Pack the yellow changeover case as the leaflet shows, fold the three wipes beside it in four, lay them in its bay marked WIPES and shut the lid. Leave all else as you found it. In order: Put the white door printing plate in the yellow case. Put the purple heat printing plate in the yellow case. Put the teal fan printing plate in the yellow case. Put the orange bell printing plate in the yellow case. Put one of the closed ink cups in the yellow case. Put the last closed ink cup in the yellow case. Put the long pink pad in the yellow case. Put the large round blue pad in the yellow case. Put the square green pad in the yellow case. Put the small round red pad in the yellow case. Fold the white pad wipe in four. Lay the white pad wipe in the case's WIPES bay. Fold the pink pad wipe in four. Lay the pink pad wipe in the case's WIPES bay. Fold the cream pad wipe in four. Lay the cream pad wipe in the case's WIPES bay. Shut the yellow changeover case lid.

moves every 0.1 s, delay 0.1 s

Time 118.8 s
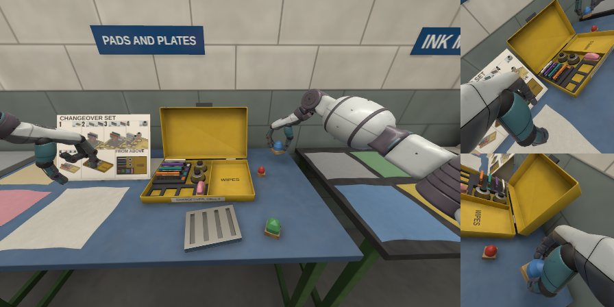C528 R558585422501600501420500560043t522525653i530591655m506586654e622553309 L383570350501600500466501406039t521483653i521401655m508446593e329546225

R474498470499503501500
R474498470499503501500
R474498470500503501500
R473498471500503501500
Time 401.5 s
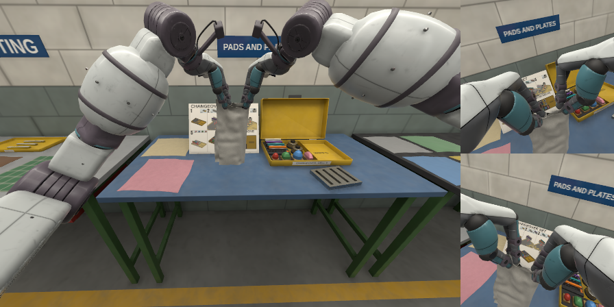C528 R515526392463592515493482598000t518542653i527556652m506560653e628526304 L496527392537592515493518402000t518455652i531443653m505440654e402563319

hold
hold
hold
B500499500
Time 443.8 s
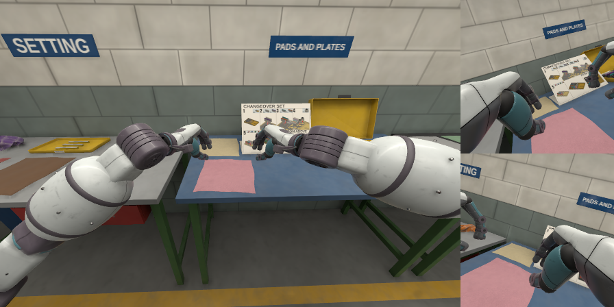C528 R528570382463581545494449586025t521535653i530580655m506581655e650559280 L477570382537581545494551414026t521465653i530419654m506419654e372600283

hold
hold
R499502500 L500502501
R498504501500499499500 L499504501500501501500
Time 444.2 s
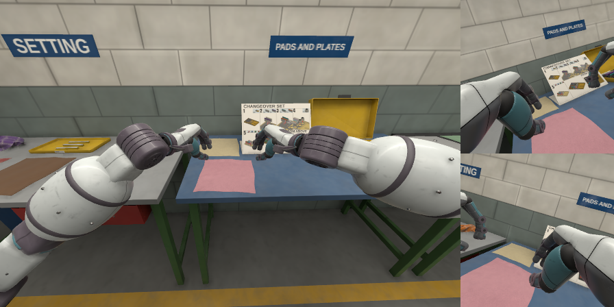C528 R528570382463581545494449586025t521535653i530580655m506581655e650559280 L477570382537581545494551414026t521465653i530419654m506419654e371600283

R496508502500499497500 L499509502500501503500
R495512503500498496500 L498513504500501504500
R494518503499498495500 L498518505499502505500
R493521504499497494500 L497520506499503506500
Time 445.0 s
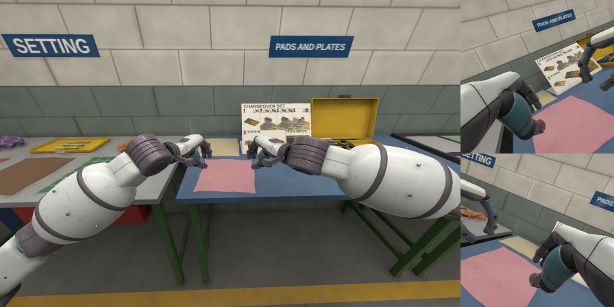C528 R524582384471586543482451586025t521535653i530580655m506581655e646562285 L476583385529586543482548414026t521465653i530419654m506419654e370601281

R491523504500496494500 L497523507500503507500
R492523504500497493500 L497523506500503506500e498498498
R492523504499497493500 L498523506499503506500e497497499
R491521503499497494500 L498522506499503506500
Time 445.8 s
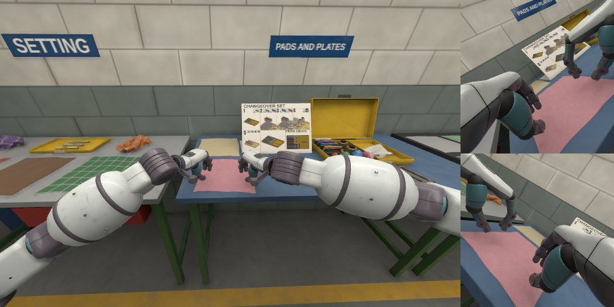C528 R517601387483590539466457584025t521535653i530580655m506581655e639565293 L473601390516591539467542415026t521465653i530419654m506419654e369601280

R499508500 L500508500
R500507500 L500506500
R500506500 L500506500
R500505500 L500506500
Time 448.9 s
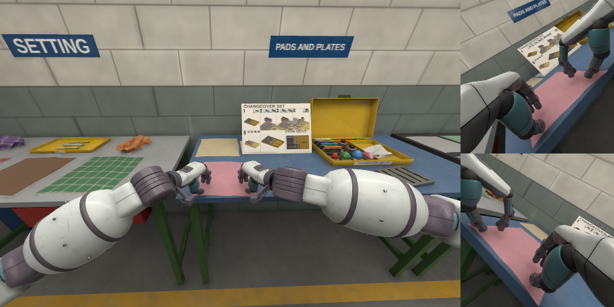C528 R517606377484590539466457584024t521536653i530580655m506581655e642569289 L473607376516590540467543416024t521464653i530419654m506419654e364604271

L500502500
Rt501492501 Lt500507501
Rt501489501i500502500m500502500 Lt500510501i500498500m500498500
R500501500t501485501i500506500m500505500 L500501500t501515501i500495500m500494500
R500499500t501480501i500509500m500509500 L500499500t501520501i500491500m500491500
R500496499t500476501i500511500m500511500 L500495500t501524500i500490500m500489500
R500493499t500474500i500511500m500511500 L499493500t500526499i500489500m500489500
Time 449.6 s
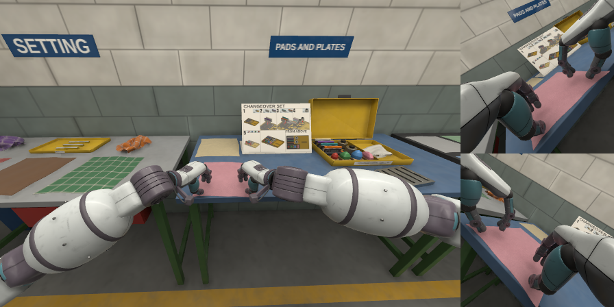C528 R517605377484590539466457584035t522530653i530586655m506586655e642568289 L473606376516590539467543416034t522469653i530414654m506414654e364603271

R501492499t499474499i500511500m500511500 L499491499t499526498i500489500m500489500
R502491498t499476497i500511500m500511500 L499491498t499523498i500489500m500489500
R502492495501500500500t499483497i500511500m500511500 L498492496501500500500t499513499i500489500m500489500
R503494493502500501500t499499500i500511500m500511500 L497494494502500499500t499500501i500489500m500489500
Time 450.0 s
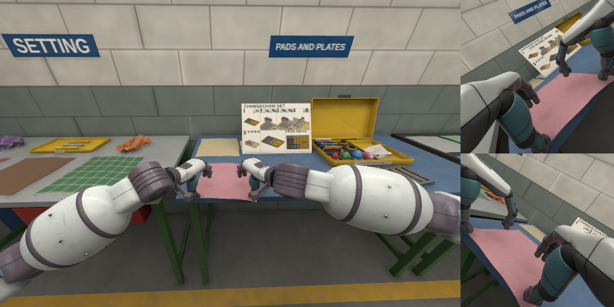C528 R518601376484591539466457584083t522498652i530601655m506602655e643566288 L473602375516591539467542416083t522501652i530399655m506398654e363602271

R504496490502500501500i500511500m500511500 L496496493502500499500i500489500m500489500
R504497489502500501500t500507502i500508500e508498491 L496497492502500499500i500492500m500492500
R505498490502500501500 L496497492502500499500
R505498490502500501500 L496498492502500500500
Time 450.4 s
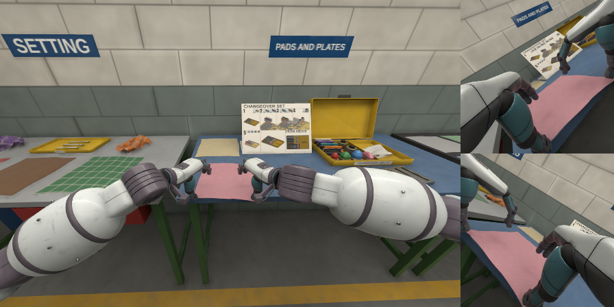C528 R519600372483589542466455583093t521500653i530613655m506613655e645567285 L471601372517589542467545417092t521499653i530387655m506387654e361602269

R505499490502500501500 L496499492502500500500
R504498490 L496498492502500499500
R504499490502500500500 L496498493502500499500
R503499491 L496498493502500499500
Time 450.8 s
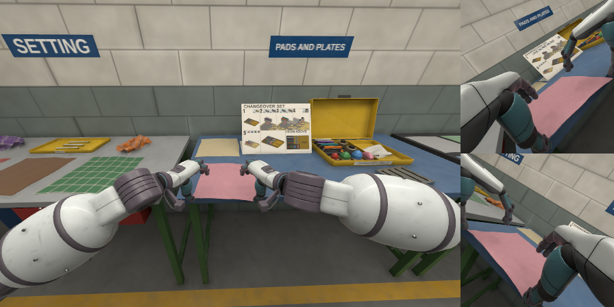C528 R521599368482588544467452581093t521501653i530614655m506614655e648567281 L470600369518588545468548418093t521499653i530386655m506385654e358601265

R503500494501500501500 L497499495
R502499497 L499500497
R501500498 L500500499
hold
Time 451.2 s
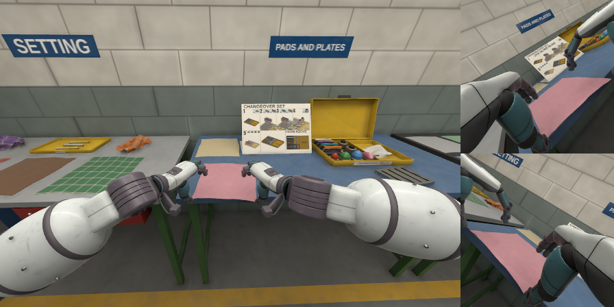C528 R522599366481587546467450580093t521501653i530614655m506614655e650568279 L469599367518587546468550419093t521499653i530386655m506385654e357601262

R500500500
hold
L500501500
R500503500 L500503500
R500506500 L500506500
R501511500 L500510501
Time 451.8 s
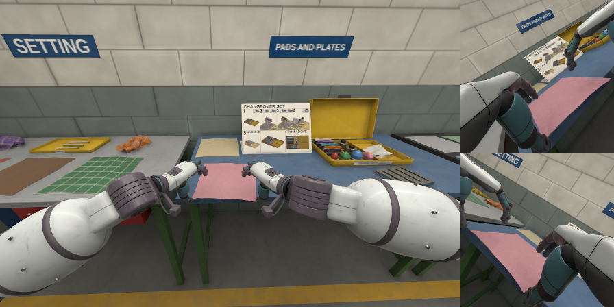C528 R522599365481587546467450580093t521501653i530614655m506614655e650568279 L468599367518587546468550419093t521499653i530386655m506385654e357601262

R501515501e500504498 L499515501e498503495
R501518501 L499518501
R500519501 L499520500
R501519500 L500520500
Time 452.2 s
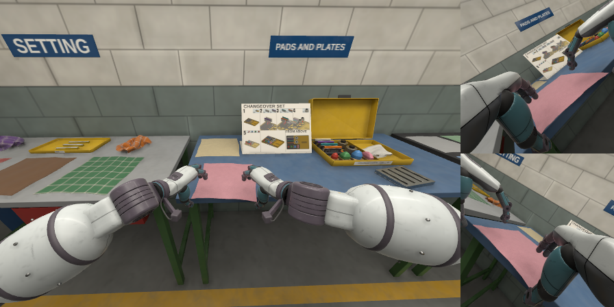C528 R523605365481587546467450580093t521501653i530614655m506614655e650571278 L468606367518587546468550419093t521499653i530386655m506385654e357604259

R501518500 L499518500
R501514500 L499514501
R500511500 L500511500
R500507500 L500508500
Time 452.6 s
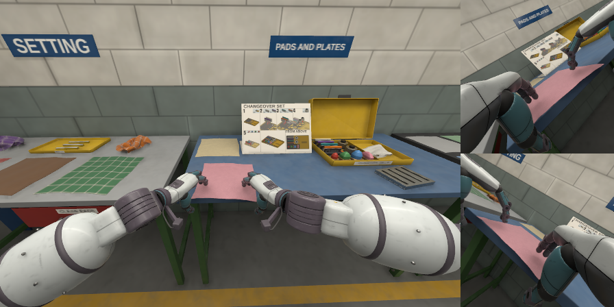C528 R523612366481587546467450580093t521501653i530614655m506614655e649575276 L468613367518587546468550419093t521499653i530386655m506385654e357606256

R500506500 L500506500
R500505500 L500505500
R500505500 L500504500
Re500498501 L500503500
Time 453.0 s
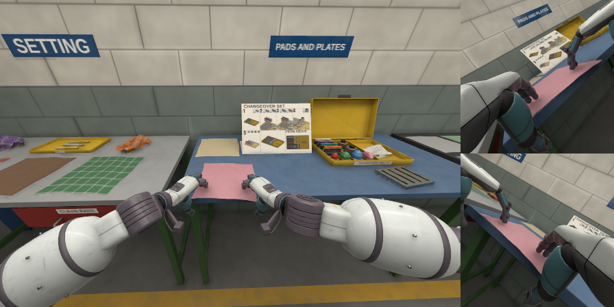C528 R523615366481587546467450580093t521501653i530614655m506614655e649576276 L468616367518587546468550419093t521499653i530386655m506385654e357607255

R500502501
hold
L500500500
hold
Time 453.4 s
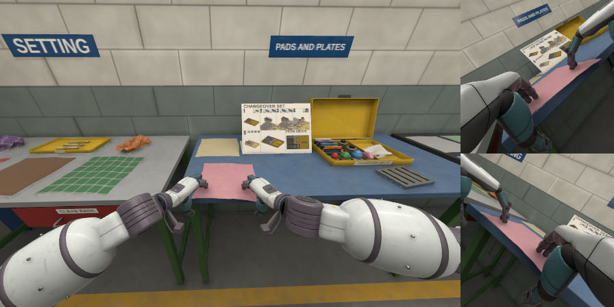C528 R523615366481587546467450580093t521501653i530614655m506614655e649575277 L468616367518587546468550419093t521499653i530386655m506385654e357607255

hold
R500501500 L500502500
R500502500 L500504500
R500503500 L500504500
L500503500
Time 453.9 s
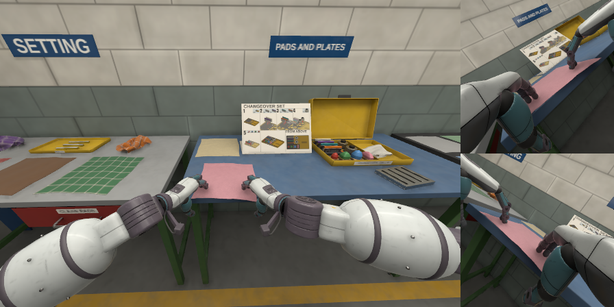C528 R523616366481587546467450580093t521501653i530615655m506615655e649576277 L468617367518587546468550419094t521499653i530385655m506385654e357608255

L500503501
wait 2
L500503500
R500502500m500499500 L500503499
L500503497m501501500
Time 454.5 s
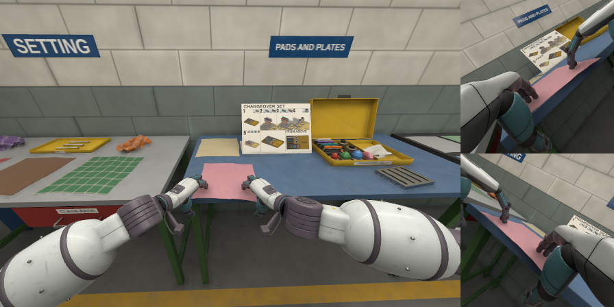C528 R523616366481586547467450580094t521501653i530615655m506615655e649576276 L468617367519586547468550420094t521499653i530385654m506384654e357608255

R500502499 L500502495m501502501
L501502494
R500502499i499498500 L500502493i500503501m500504501e497497497
R500502499 L500502493e496496497
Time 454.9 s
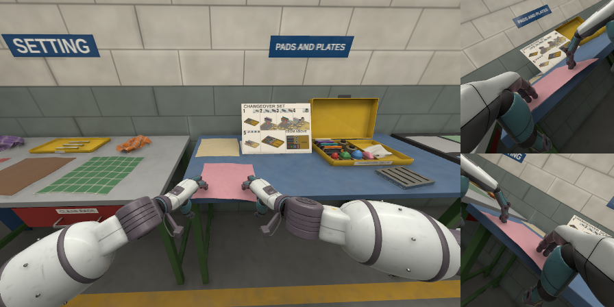C528 R523616365481586547467450580094t521501653i530616655m506616654e649576276 L468617365518586547468550420095t521499653i530384654m506383655e357608253

R500502498m500498500 L500502493m500505500
Ri500497500 L500503493
R500501499m500497499 L500503494i500503500m500505499
R500501499 L500503495m500506499
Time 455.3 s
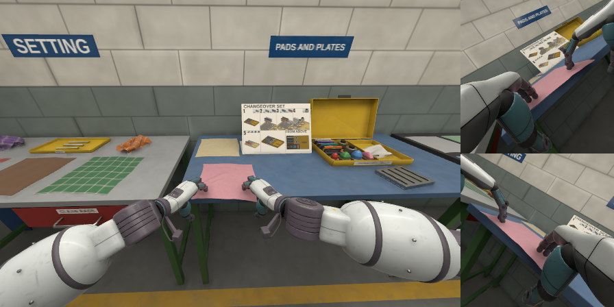C528 R523616365481586547467450580094t521501653i529616654m506616654e649576276 L468617362519586547468551420095t521499653i530384655m506383655e356608252

Rm500497500 Li501504500
L500502498
Ri501497501 Lm501506500
hold
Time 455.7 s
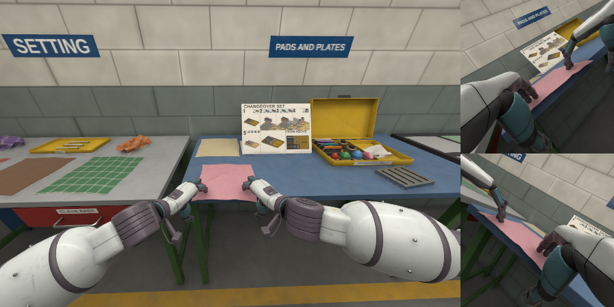C528 R523616365481586546467450580093t521501653i529615654m506615654e649576276 L468617361519586547468550420093t521499653i530385655m506385654e356608251

Ri501497501 Li500503500
Rm501498500 Lm500505500
hold
Ri501497500
R499502499 L499503499
L499503498i499502500
R499502498 L500503497
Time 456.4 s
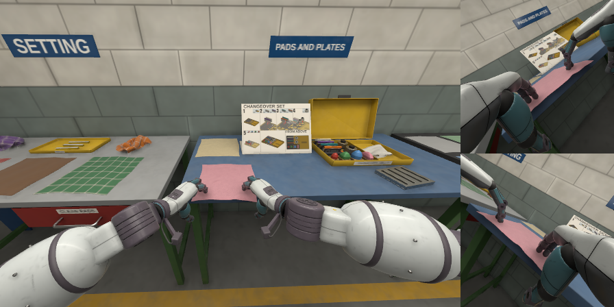C528 R523616365481586547468450580093t521501653i530615655m506615654e649576276 L468617361519586547468550420093t521499653i530386654m506385654e355608251

Rm499498501 L500503497m500505501
R500502498 L500503496i500502501
R500502497 L500503495
L500503495
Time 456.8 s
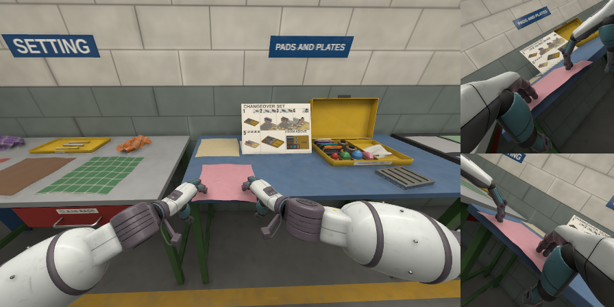C528 R523616364481586547468450580093t521501653i530615654m506615655e650576276 L468617360518586547468551420094t521499653i529386654m506384655e355608251

R499502497i500497501 L500503496
L500503496
R499502497i499496501 L500503496m501507499
L500503497
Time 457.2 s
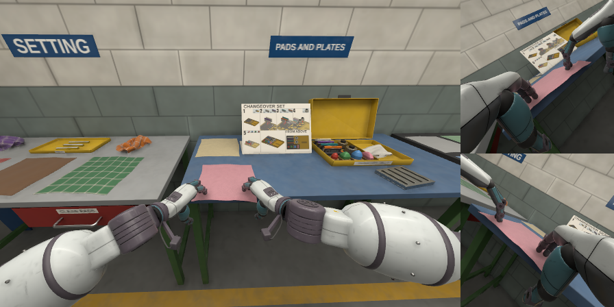C528 R523616364481586547468450580094t521501653i530615655m505616655e650576275 L468617359518586547468551420094t521499653i529385655m505384655e355608250

Rm501496499 L500503498i501503500
Ri500496500
hold
Lm500507500
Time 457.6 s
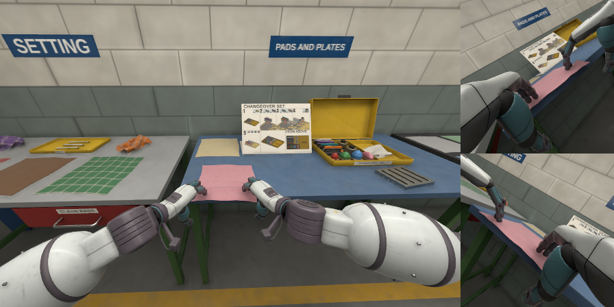C528 R523616363481586547468450580093t521501653i530614655m506614654e650576275 L468617358518586547468551420093t521499653i530386655m506385654e355607249

hold
Rt500503500i500497500m500498500 L500502499499500500500t500496500i500503500m500504500
R500501499500499500500t500506500i500495500m500499500 L500501499t500493500i500506500m500501500
R500499499501499500500t500509500i500492500 L500500499500500500500t500490500i500509500
R500496499502500500500t500511500i500489500 L500497499502500499500t500489500i500512500m500500501
R500493499503500501500t500505500i500488500m500500501 L500494499503500499500t500495500i500513500m500499500
R500492498504500502500t500504500i500495500 L499492498504500498500t500496500i500506500
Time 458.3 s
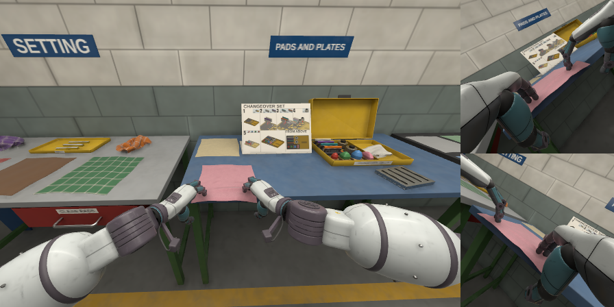C528 R523615363480585548467448579078t522512653i530606655m506614654e650577274 L468616358519585549469553421077t521488653i530395654m506385655e354608248

R501492498506500503500t500504500i500496500 L499491498506500498500t500496500i500504500
R502495496509500504500m500500499 L498494497509500497500t501495500i500503500m500502500
R503498494511500504500t500501500m500499499e505513484 L496498496511500495500t500501500i500501500m500501500e499512475
R503500493513500505500t500509500i500492500m500495500e505516482 L496500495513500494500t500499500i500501500m500505500e502517468
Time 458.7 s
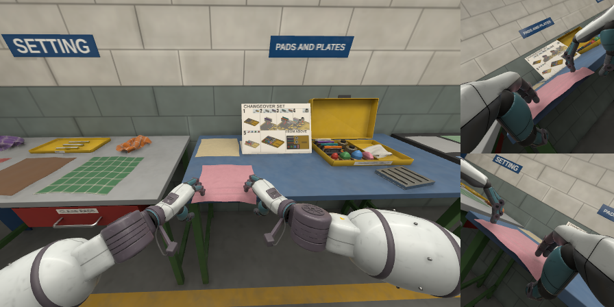C528 R524612362476579557470438573071t522516653i530600655m506614655e652580269 L467613357523579557471562427070t521483653i530401654m506385654e354611241

R503501493514500506500t500501500i500499500m500497500e504519480 L496501494514500495500m500507500
R503503492514500506500m500495500e502522479 L496502494515500495500m500510500
R504504492515500506500m500493500e501523479 L496502495515500494500m500511500
R504503493515500506500m500490500 L495502495515500494500t500493500i500505500m500501500
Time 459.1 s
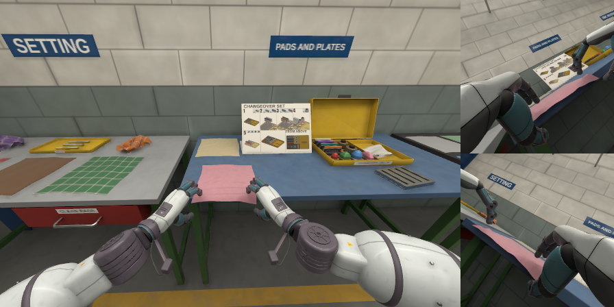C528 R524611360471566569475425561065t522518653i530597655m506610654e654586263 L466612355528566570476575439066t521483653i530401654m506392654e356618230

R504503493514500506500t500505500i500497500m500499500 L495503495514499494500t501484498i500510499m500501499
R503503493514500506500t501514499i500492500m500499500 L496503495515499494500t500501500i500499500m500502500
R503503493515500506500t500499500i500501500m500498500 L496503496515499494500m500505500
R503504494514500506500m500495500 L496503496514499495500
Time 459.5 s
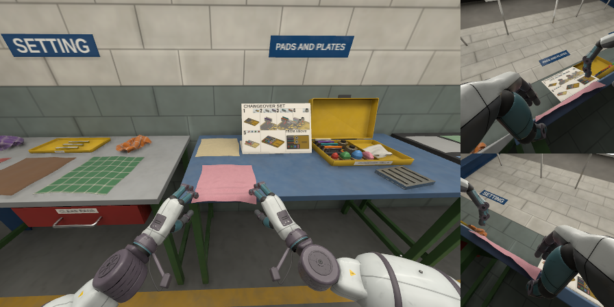C528 R526611357466548581482412544058t522522653i530596655m506604654e654594255 L465611354533547582483588456051t522473652i530408654m506397654e371636212

R503503495513500505500e495514493 L496503497513499495500
R502503495512500505500e494512496 L496503497512500495500
R502503495512500505500e493512497 L496504497511500495500e582530476
R502503496510500504500 L497503498510499496500e571522484
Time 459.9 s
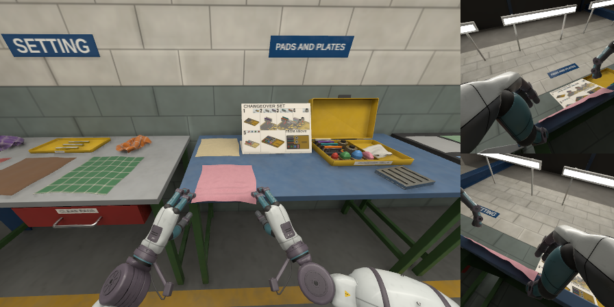C528 R527611355463529588489404527062t521517653i530599655m506600655e652601251 L463611352536529589489596473061t521482653i530401654m506401654e401653197

R501502498507500503500 L499503498507499497500e549513491
R500500499 Le526506497
hold
L499500500
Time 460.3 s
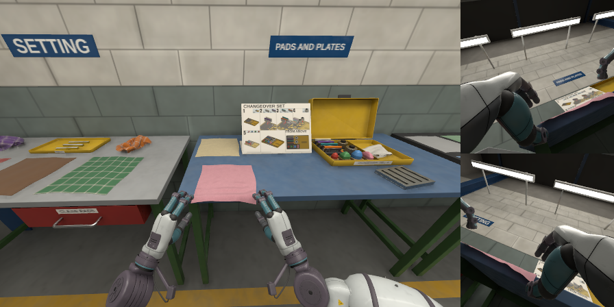C528 R528611354462518591493402516062t521517653i530599655m506600654e650604250 L462612351536518592494598484061t521483653i530401654m506401654e422659192

hold
hold
R499501501 L501500501
R499501502 L501500503
R497501506 L503501506
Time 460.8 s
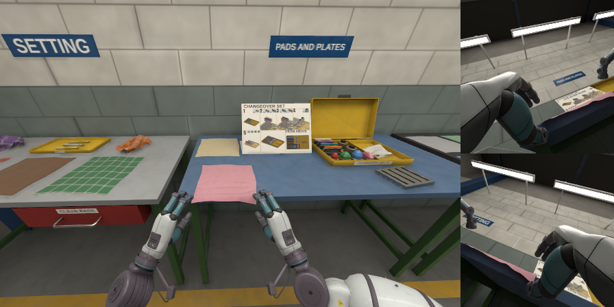C528 R528611354462518591493402517062t521517653i530599655m506600654e650604250 L462612352536518592494598483061t521483653i530401654m506401654e423659192

R496502510 L505502510
R494503513 L506503513
R494503514501500500500 L506504514
R493502514 L506503514
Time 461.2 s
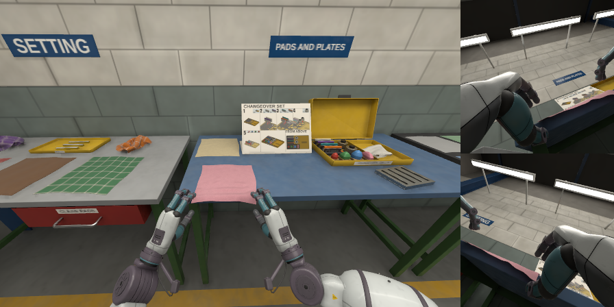C528 R526612358462518591493402517062t521517653i530599655m506600654e648606253 L464612356536518592494598484061t521483653i530401654m506401654e424660196

R494502513 L506503513
R495502511 L505502510
R497501507 L503502507
R499501503
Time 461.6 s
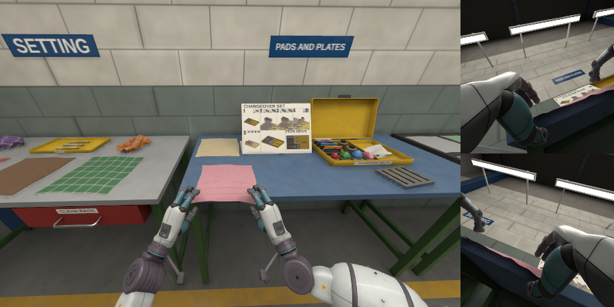C528 R523613363462517591493401516062t521517653i530599655m506600654e644609256 L467614361536518592494598484061t521483653i530401654m506401654e426661202

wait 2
L500500500
Rt500501500 Lt500499500
Rt500504500i500496500m500496500 Lt500496500i500504500m500504500
Rt500505500i500495500m500495500 Lt500495500i500505500m500505500
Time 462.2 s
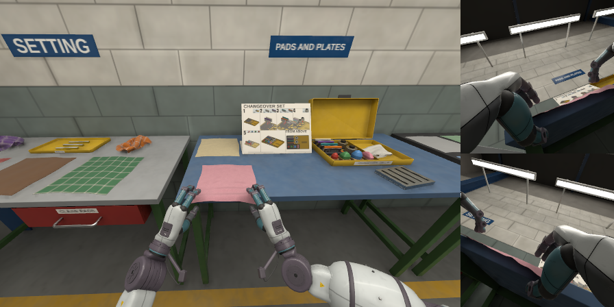C528 R523613364462517591493401516062t521517653i530599655m506600654e644609256 L467614362536518592494598483061t521482653i530401654m506401654e426661202

Rt500505500i500495500m500495500 Li500505500m500505500
Rt500504500i500495500m500495500 Lt500496500i500505500m500505500
Rt500504500i500495500m500495500 Li500505500m500505500
Ri500495500m500495500 Lt500497500i500504500m500505500
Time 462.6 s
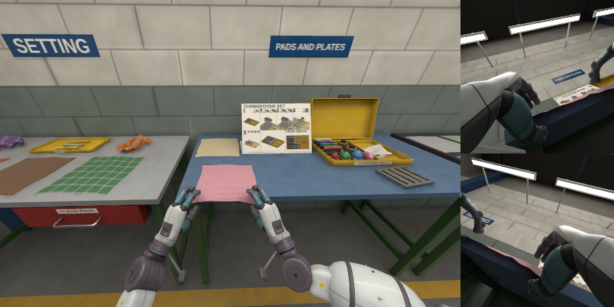C528 R523613364462517591493401516051t522522653i530593655m506594654e644609256 L467614362536518592494598483051t521478653i530407654m506406654e426661202

Rt500503500i500495500m500495500 Lt500497500i500504500m500505500
Rt500504500i500495500m500495500 Lt500497500i500504500m500505500
Ri500495500m500495500 Lt500497500i500504500m500505500
Rt500504500i500495500m500495500 Lt500496500i500504500m500505500
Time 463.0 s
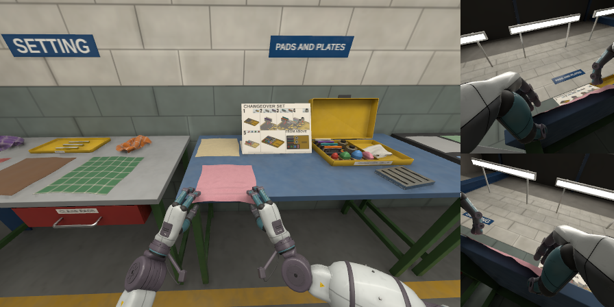C528 R523613364462517591493401516041t522526653i530587655m506587654e644609256 L467614362536518592494598483042t521474653i530412654m506413654e426661202

Rt499504500i500495500m500495500 Lt500496500i500504500m500505500
Rt499504500i500495500m500495500 Lt500496500i500504500m500505500
Rt500505500i500495500m500495500 Lt500496500i500504500m500505500
Rt500505500i500495500m500495500 Lt500496500i500504500m500505500
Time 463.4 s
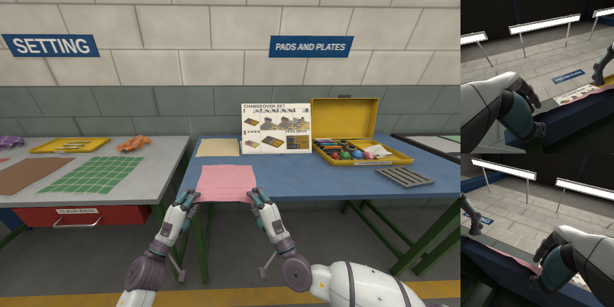C528 R523613364462517591493401516031t521529653i530581655m506581654e644609256 L467614362536518592494598483032t522470653i530417654m506419654e426661202

Rt500506500i500495500m500495500 Lt500496500i500504500m500505500
Rt500506500i500495500m500495500 Lt500496500i500504500m500505500
Rt500507500i500495500m500495500 Lt500496500i500505500m500505500
Rt500508499i500495500m500495500 Lt500501500i500505500m500505500
